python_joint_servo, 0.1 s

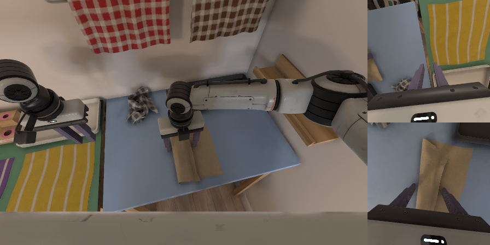R joints 73 10 -98 89 74 -79 -111, 408 7 25, 0 -1 -100, 22 -98 0, 88. L joints 90 71 -105 121 78 -75 65, 392 316 110, 8 2 -100, -22 98 0, 30. Torso joints 376. Base. Head 0 56. Camera 141 0 572, 56 0 -83, 0 -100 0
right.servo_j([1.281, 0.183, -1.718, 1.551, 1.283, -1.377, -1.943])
right.gripper.move(0.088)
left.servo_j([1.572, 1.231, -1.825, 2.108, 1.362, -1.314, 1.131])
left.gripper.move(0.030)
torso.move(0.376)
base.move(0.000, 0.000, 0.000)
head.move(0.000, 0.976)

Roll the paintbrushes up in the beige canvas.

right.servo_j([1.273, 0.181, -1.723, 1.544, 1.276, -1.369, -1.946])
